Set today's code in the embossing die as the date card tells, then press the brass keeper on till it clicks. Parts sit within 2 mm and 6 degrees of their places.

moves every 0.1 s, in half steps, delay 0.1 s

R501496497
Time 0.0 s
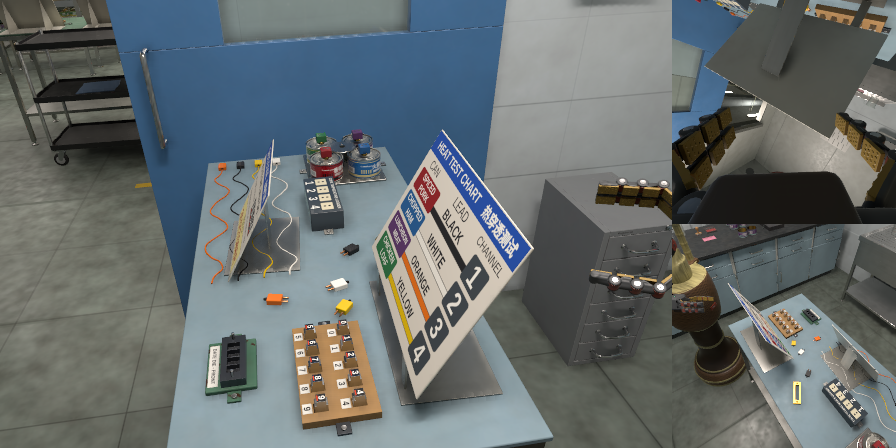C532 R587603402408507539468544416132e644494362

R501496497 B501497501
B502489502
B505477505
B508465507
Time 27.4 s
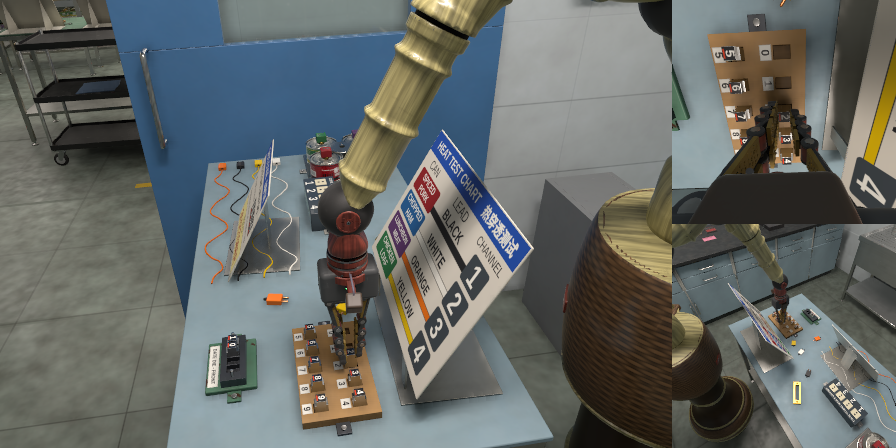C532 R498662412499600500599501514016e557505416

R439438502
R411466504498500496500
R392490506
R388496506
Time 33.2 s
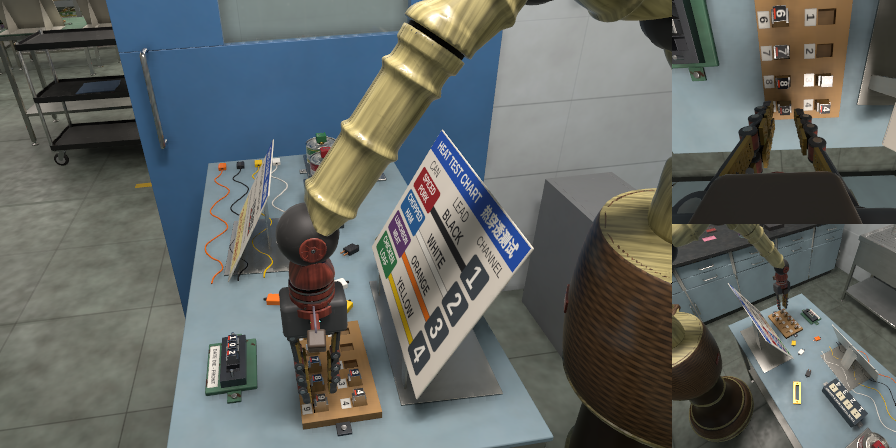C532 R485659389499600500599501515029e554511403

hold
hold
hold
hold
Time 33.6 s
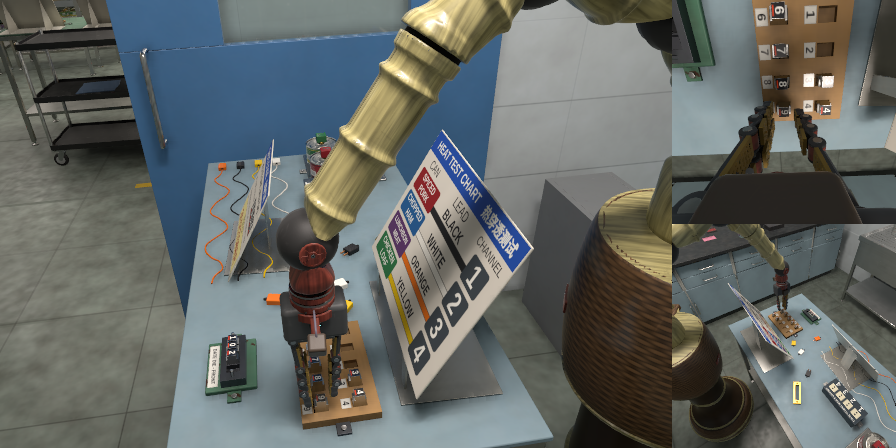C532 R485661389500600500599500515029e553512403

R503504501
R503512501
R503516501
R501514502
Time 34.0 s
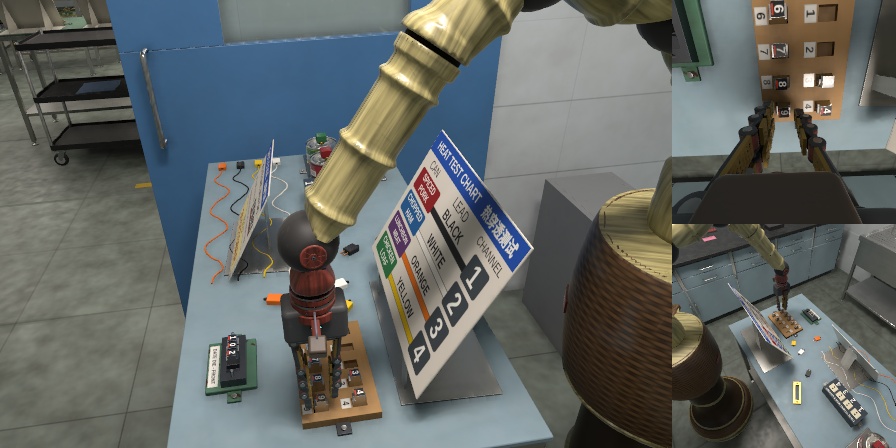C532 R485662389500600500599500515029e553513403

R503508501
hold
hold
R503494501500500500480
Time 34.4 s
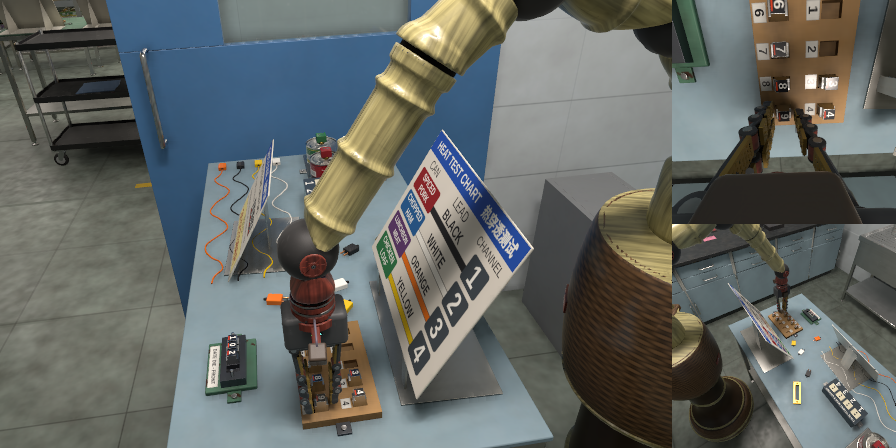C532 R485665389500600500599500515029e552515402

hold
R501496502
hold
hold
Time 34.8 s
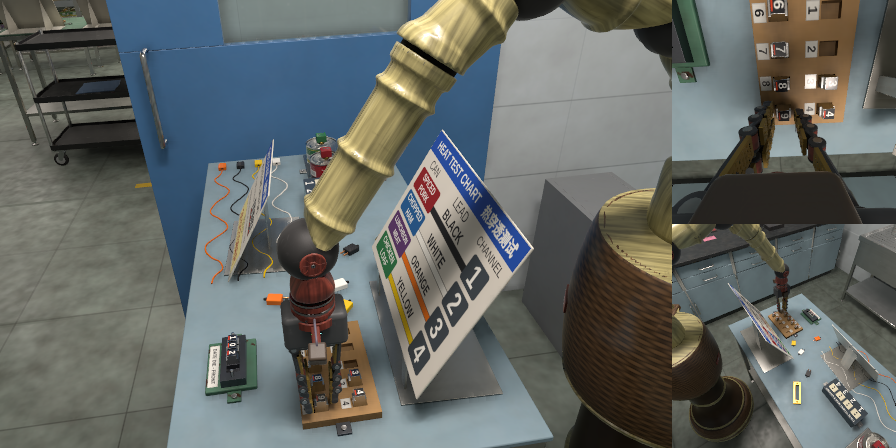C532 R485665389500600500599500515028e552515402

hold
hold
hold
hold
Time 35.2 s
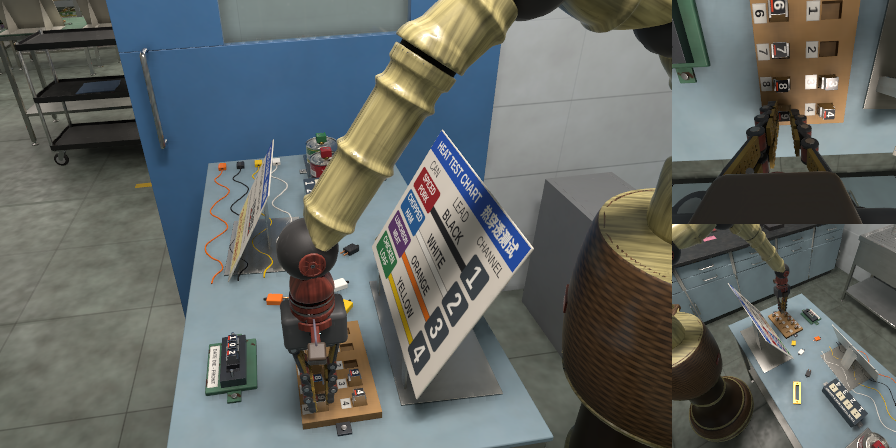C532 R485665389500600500599500515016e552515403

hold
hold
hold
R503480501
R501462502
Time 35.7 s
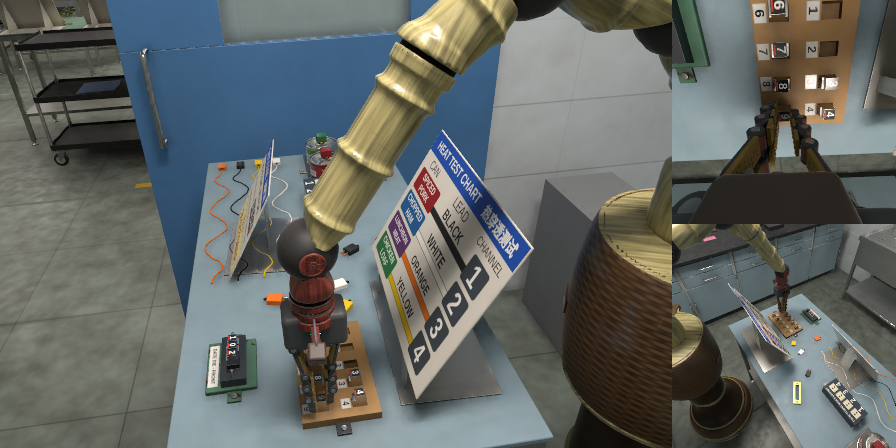C532 R485665389500600500599500515016e552515403

R490434507
R473424517
R440438532499500498500
R416468546
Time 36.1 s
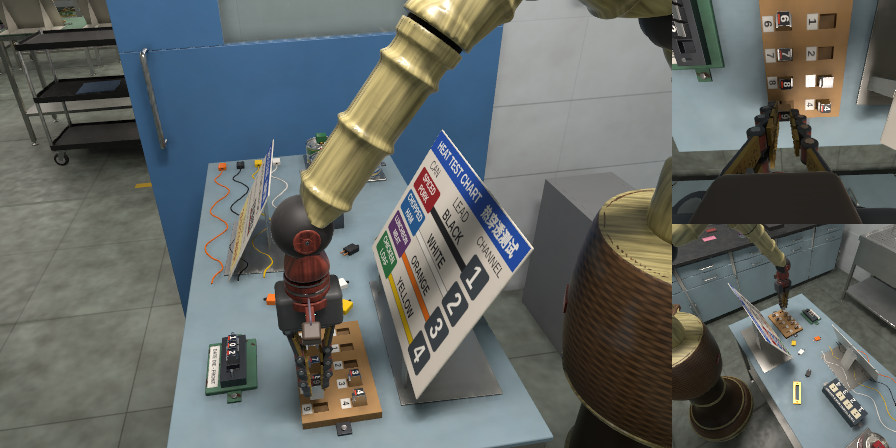C532 R483654390499600500599501515016e555509404

R402492555
R397498555500500500500
R401496553
R408496549501500502500
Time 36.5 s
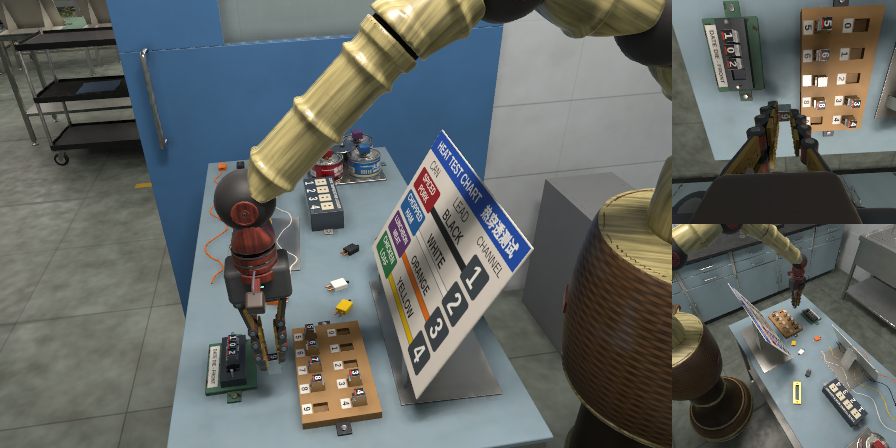C532 R464651400502600500599498514016e546518410

R426508541501500502500
R448522531
R475532516501500502500
R492532506
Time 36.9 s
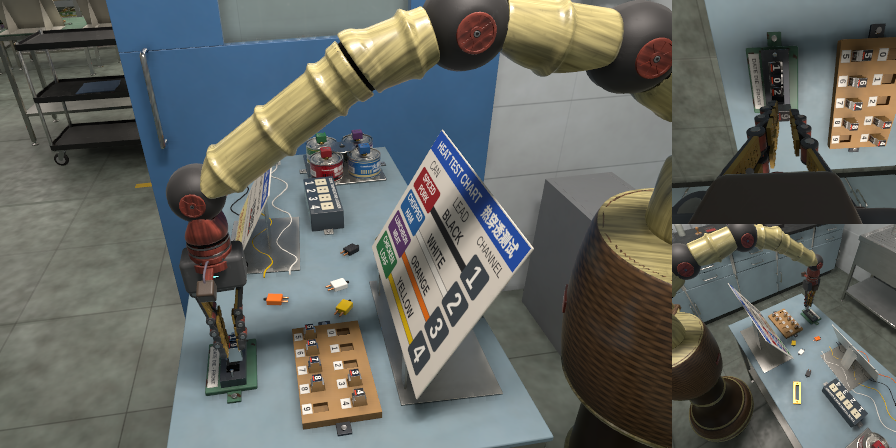C532 R447653409503600500599497514016e538533414

R503520501
hold
hold
hold
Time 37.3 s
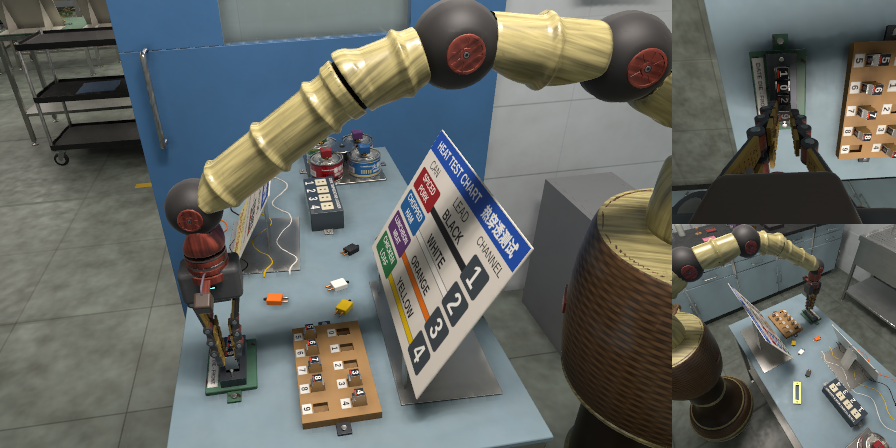C532 R446658409502600500599498514016e537537415

hold
R504502500
R504506500
R504506500
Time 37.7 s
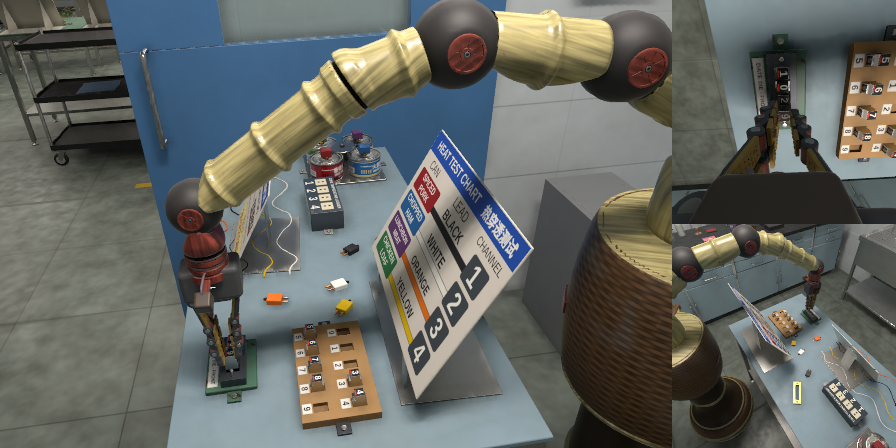C532 R446658409502600500599498514016e537537415

R503504501
R503502501
R505502502
R504504500
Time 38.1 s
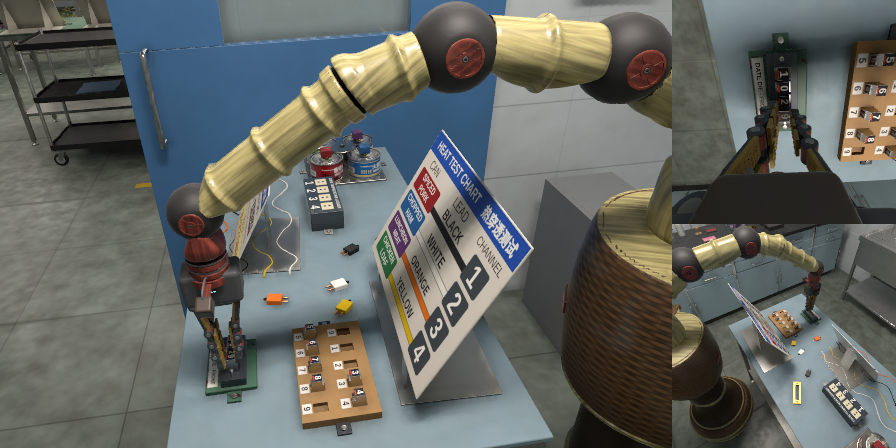C532 R446660409502600500599498514016e537539415

R503504501
R503506501
R505504502499500503500
hold
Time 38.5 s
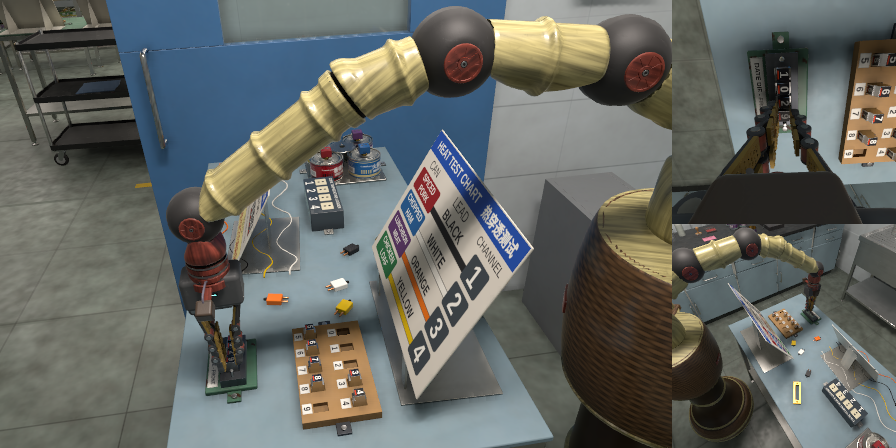C532 R446662409502600500599498514016e536540415

hold
hold
hold
R504500500500500500513
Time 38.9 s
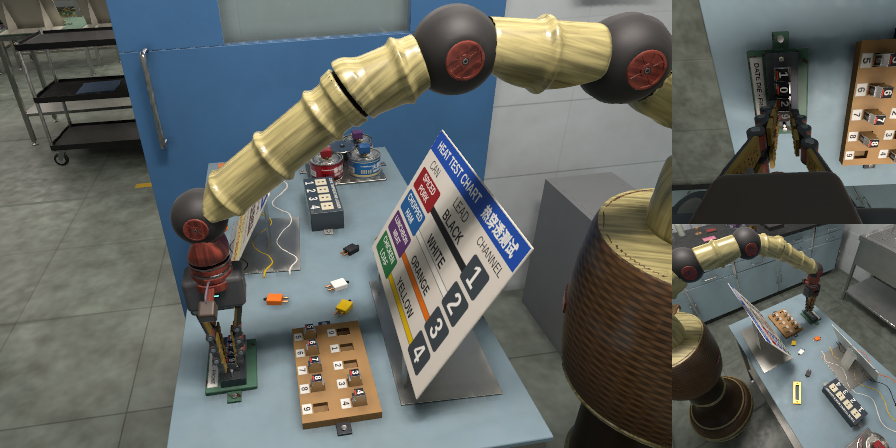C532 R446662409501600500599499514016e536539415

hold
hold
hold
hold
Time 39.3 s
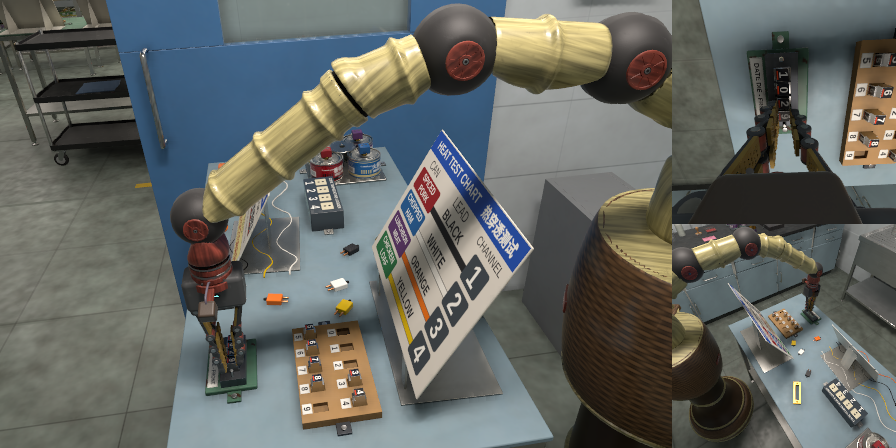C532 R446663409501600500599499514017e536539415

R503496501
hold
hold
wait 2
R505480502
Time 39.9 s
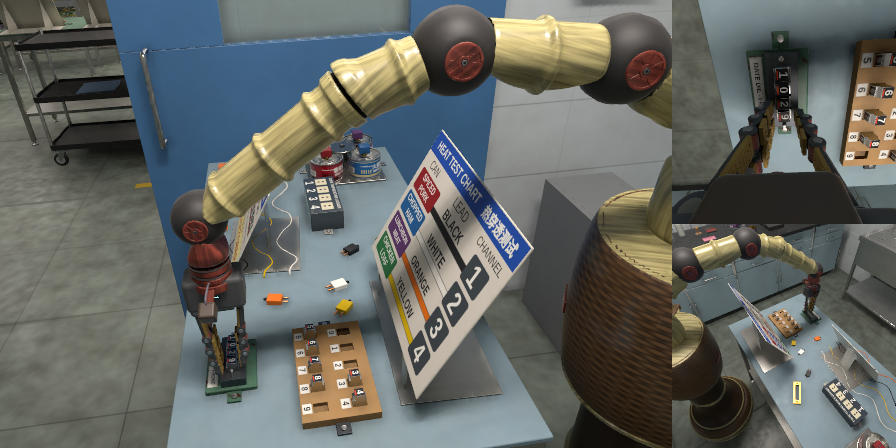C532 R446663409501600500599499514029e536539415

R509464505501502502526
R527450520500504504500
R551450542500504509500
R563456568500506518500
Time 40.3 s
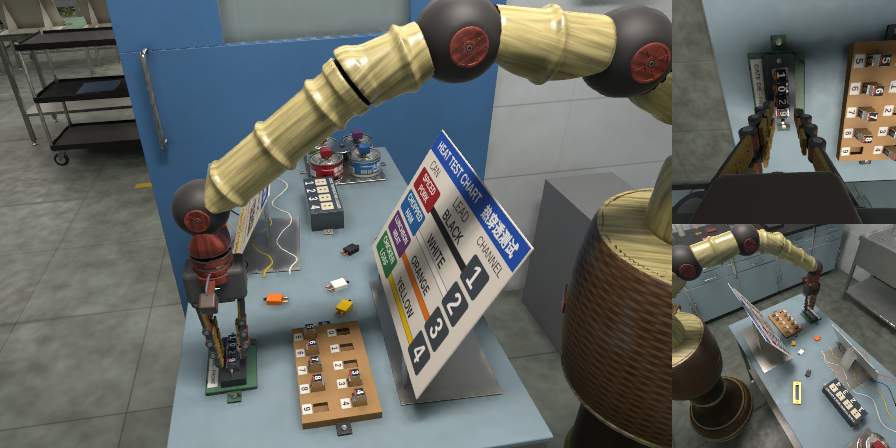C532 R448658411500600500599500513029e539533415

R562466586500510524500
R557476597502512528500
R547480601502512528500
R544482603502514523500
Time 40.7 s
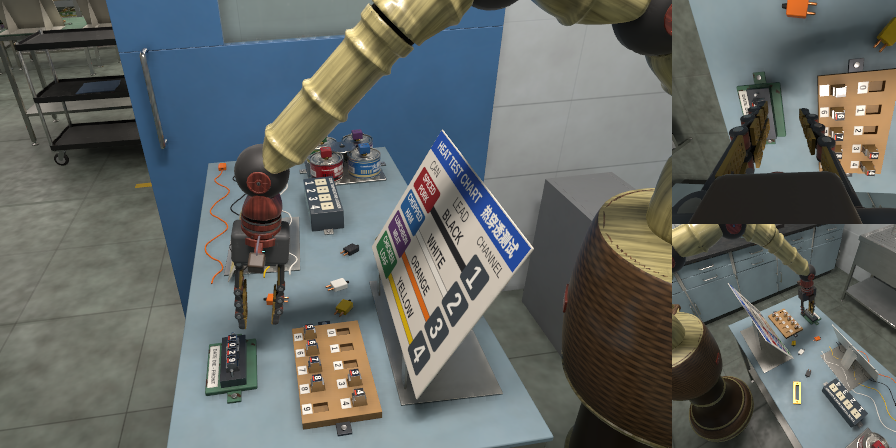C532 R460651426484599500598516507048e550513424

R543484606503514521500
R541486607504514518500
R541486607505516515500
R541486607505516511500
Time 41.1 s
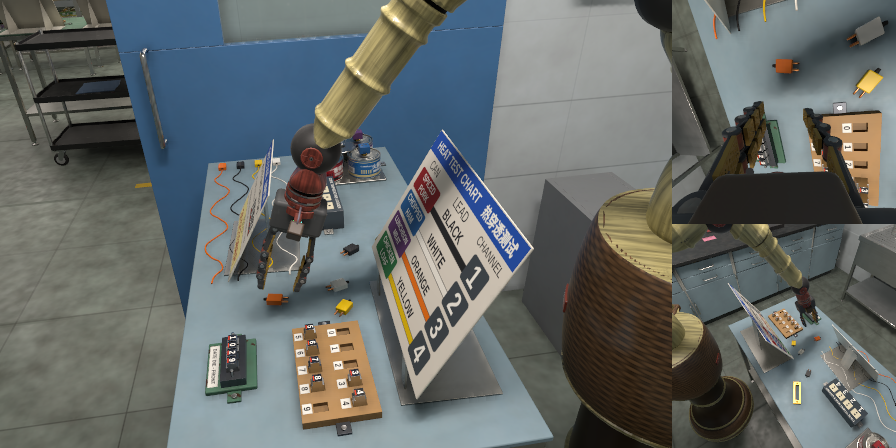C532 R468649447469595504595531499055e559504434

R543488606505516506500
R546490607503516501500
R549494605501516497500
R551494604500516496500
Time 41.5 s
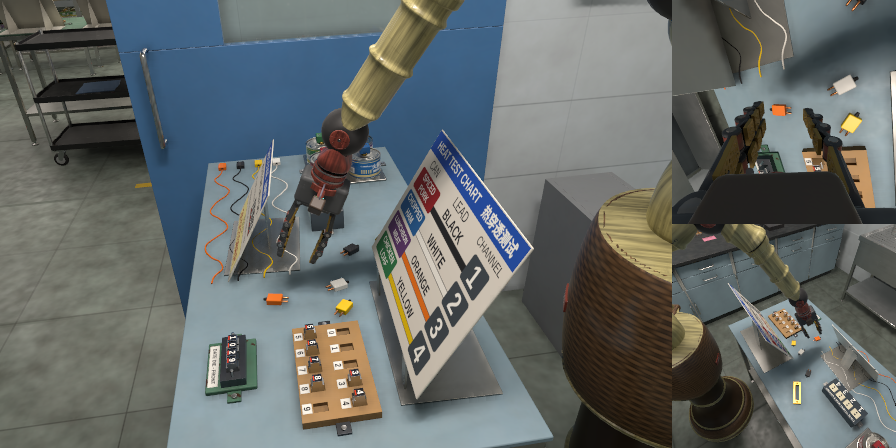C532 R476647469464593510592537489055e564501444

R556496602500514491500
R561500597499514487500
R566504593494516483500
R570506589493516481500
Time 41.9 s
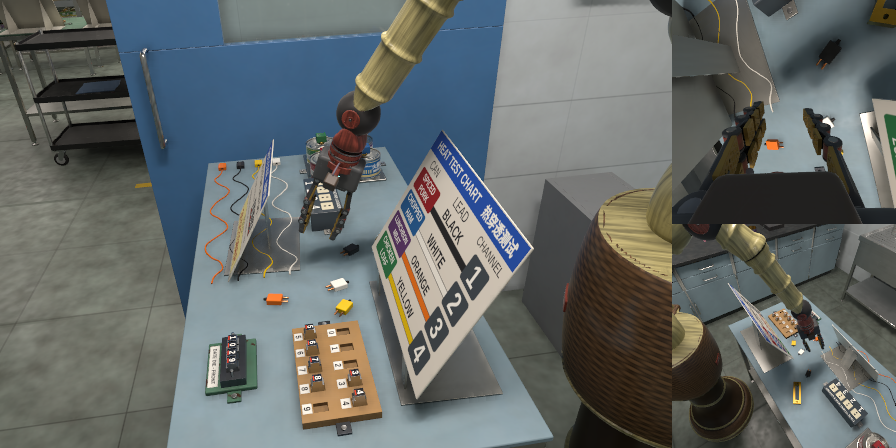C532 R486647489470595512593532479055e568500454

R574508587491516480500
R581514579489516476500
R587518572486516475500
R591524563487514477500
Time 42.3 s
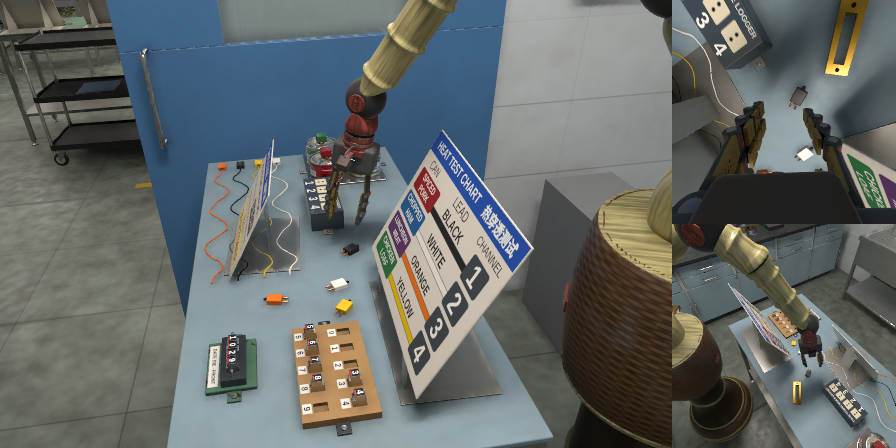C532 R501650507485598508593517467055e571502465

R594530555486514480500
R591538544491514486500
R580542533497514493500
R557538518501510497500
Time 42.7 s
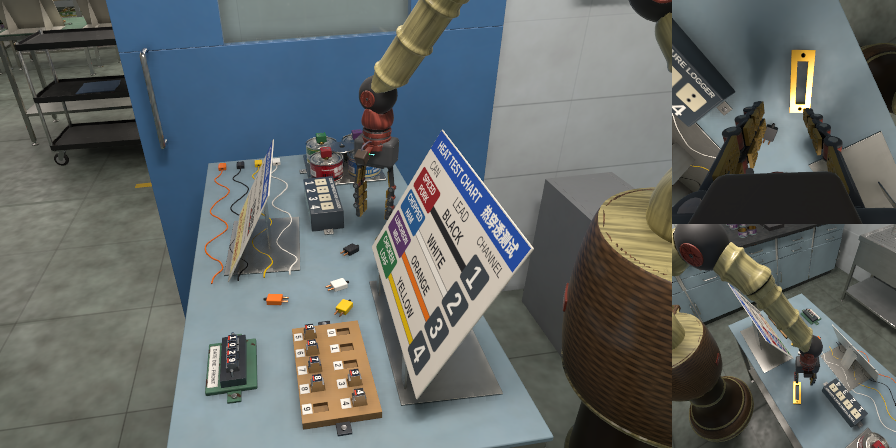C532 R519656519498600500590502457055e574507476

R532530507
R513516500
R505506497
hold
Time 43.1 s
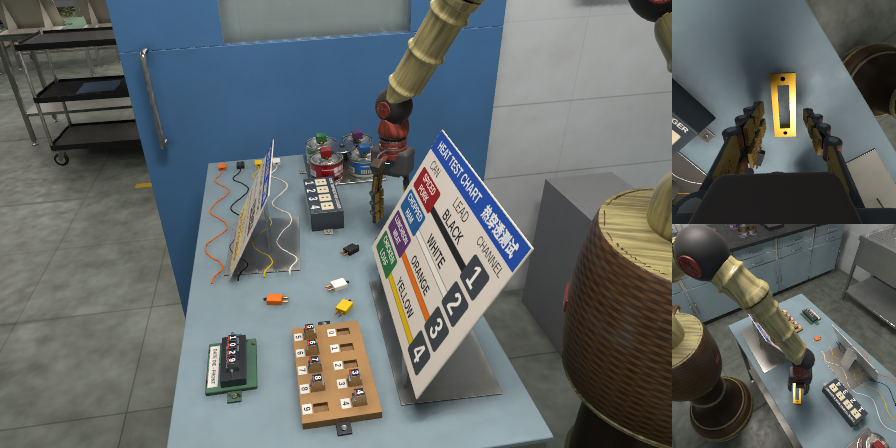C532 R527663521499600500588500453055e575510480

hold
hold
R501496497
R500496496
hold
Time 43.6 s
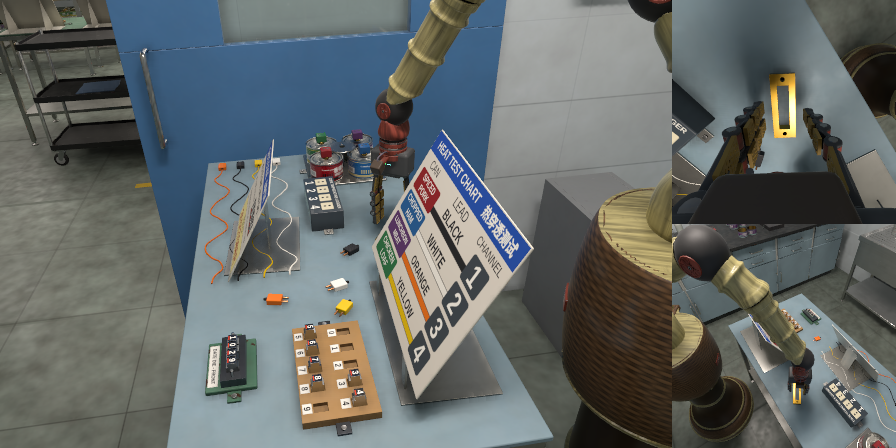C532 R527663521499600500588501453055e575510480

hold
Re481500516
Re481500516
Re481500516
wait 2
R501504497
R502514499
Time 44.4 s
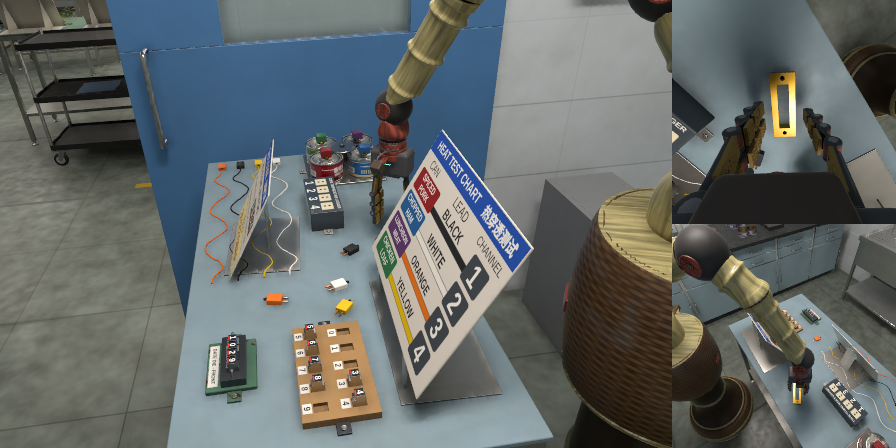C532 R527663521499600500588501453055e575510479

R502526499500502500500
R501530502
R503526501
R503520501
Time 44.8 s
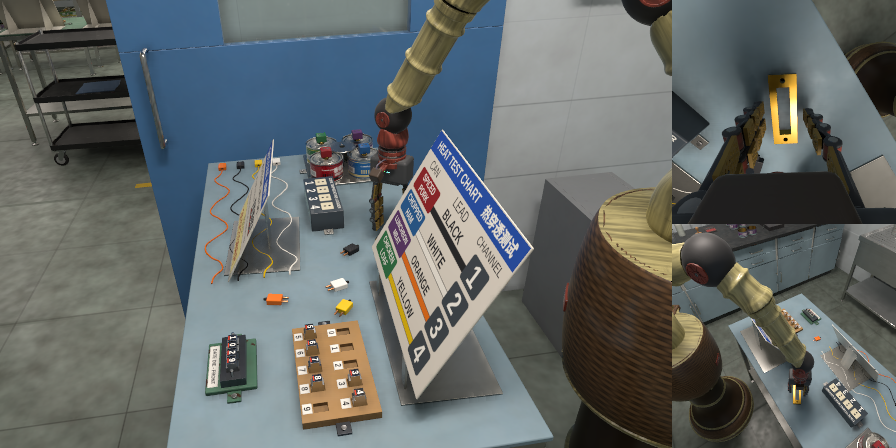C532 R527669521500600500588500452055e574513481

R502508499
hold
hold
R501496497500500500472
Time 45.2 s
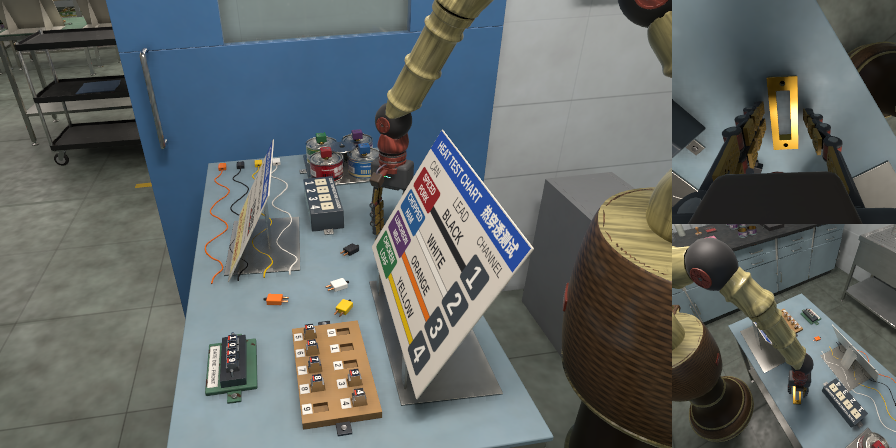C532 R527671522499600500588501452055e573516482

hold
hold
hold
hold
hold
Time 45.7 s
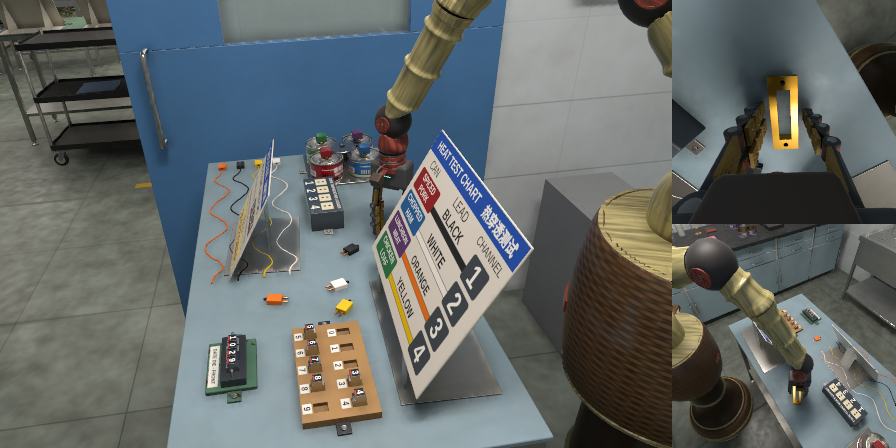C532 R527671522500600500588500452050e573516482

hold
hold
hold
hold
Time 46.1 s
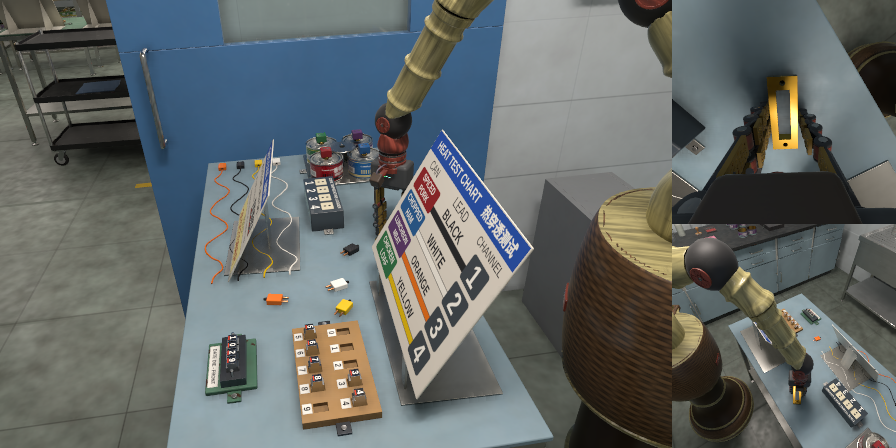C532 R527671522500600500588500452038e573516482

hold
hold
R499482498
R495464498500498500500
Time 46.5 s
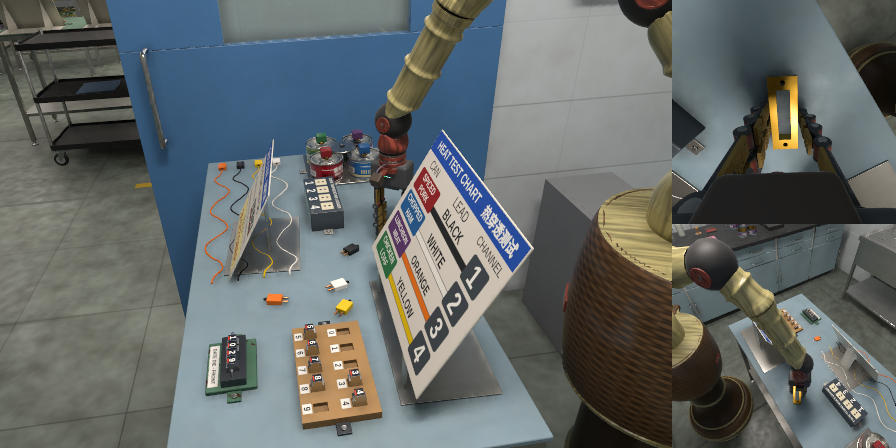C532 R527671521500600500588500453038e573516482

R472438491500496500500
R449422482501492502500
R428422465505488506500
R419432450510486513500
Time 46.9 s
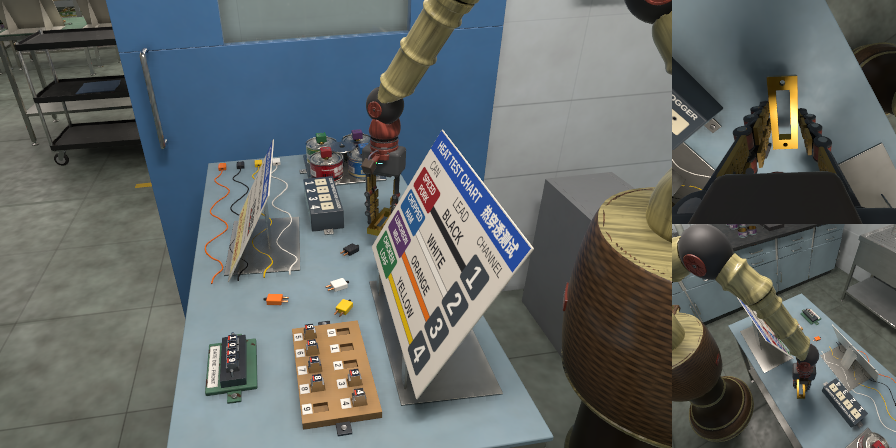C532 R520660520499600501590501456038e573510478

R417446435513484518500
R418452428512484521500
R423458421511484519500
R427462419508484518500
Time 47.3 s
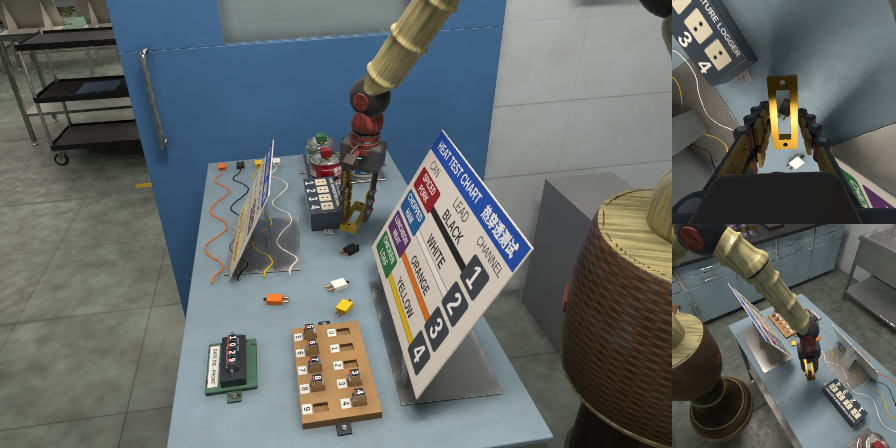C532 R503650506486599508593516467038e572503466

R427468415506484517500
R429472414505484515500
R432476411503484512500
R434478407502484508500
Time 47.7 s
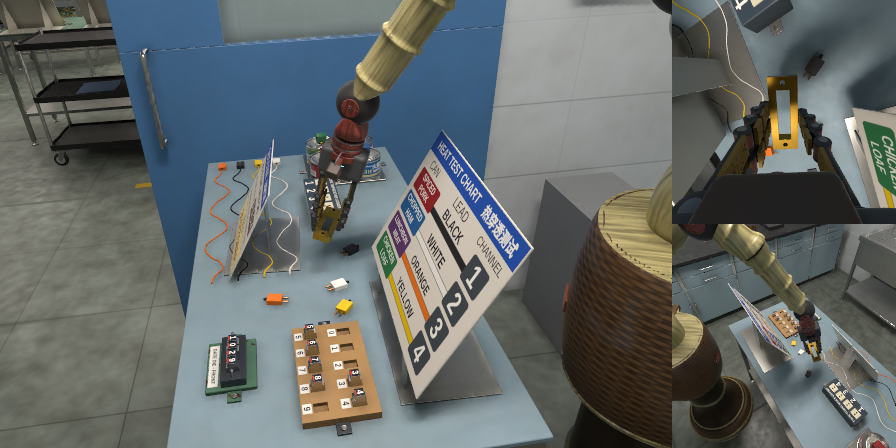C532 R488644489475596511594527478038e570499455

R435480404501482506500
R437482404499482503500
R440484404497484499500
R442486404496484495500
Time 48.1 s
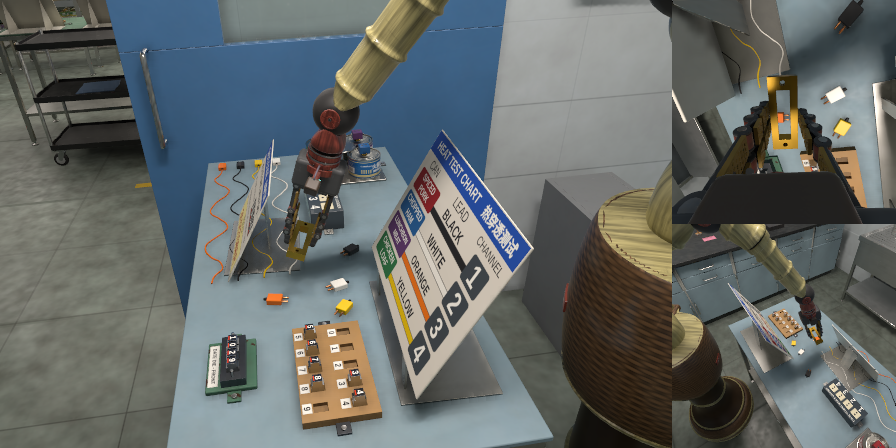C532 R475641469472595509595529490038e566499445

R443488401495484494500
R444490400496484491500
R446490399497486488500
R450494398495486485500
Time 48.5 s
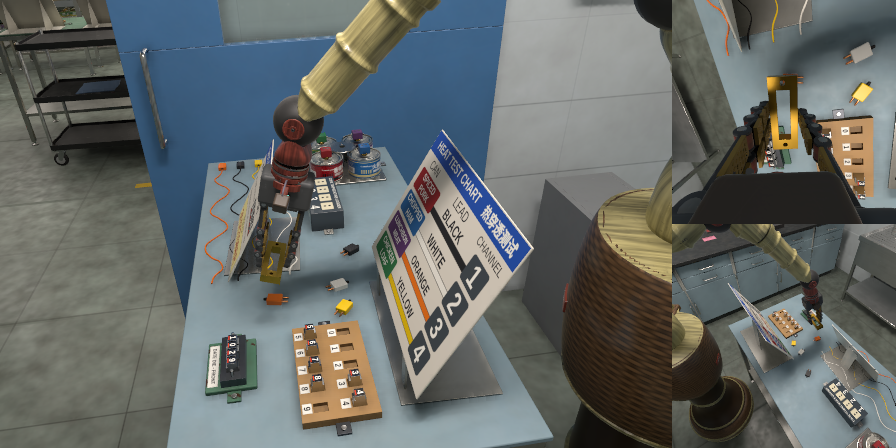C532 R463640449477597504597523500038e559503436

R450496398496486482500
R452498397497486479500
R452500397497486479500
R454504398497486479500
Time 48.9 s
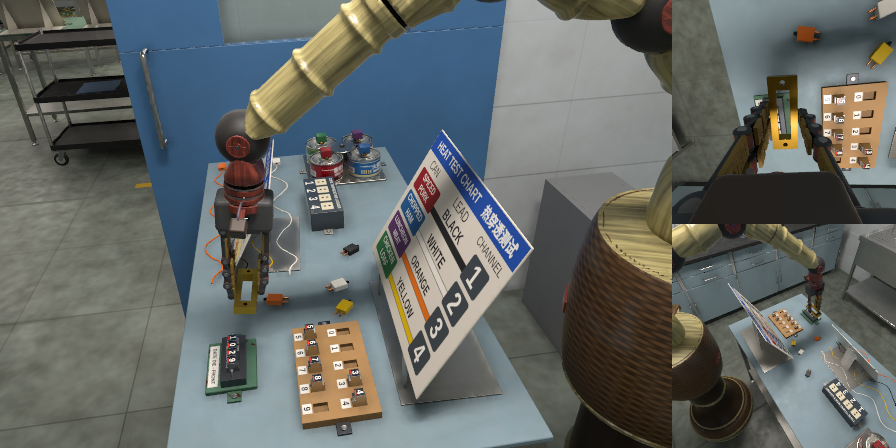C532 R452641428491600501599509509038e549513426

R458516400498488486500
R465532415499488494500
R487550468500496500500
R509560524499504503500
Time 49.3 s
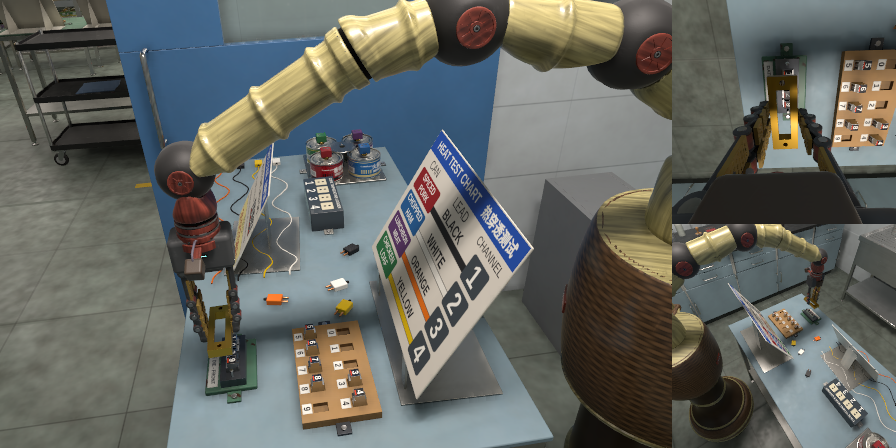C532 R443646409501600500599499517038e540530416

R518554547
R514538535
R507516514
hold
